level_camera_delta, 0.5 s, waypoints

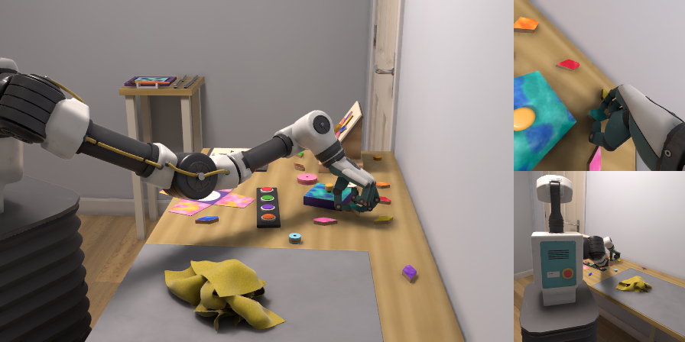R 222 558 1270, -3 99 -13, 99 1 -13, 11, tips 18 27 106, 18 62 108, 6 44 67, -10 40 59, -21 40 54. Base. Camera 568, 0 33 94, 100 1 0

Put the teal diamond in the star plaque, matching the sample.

R502470491505457500499t498499499i501496498m500501497r500500498l500502498 B500500500
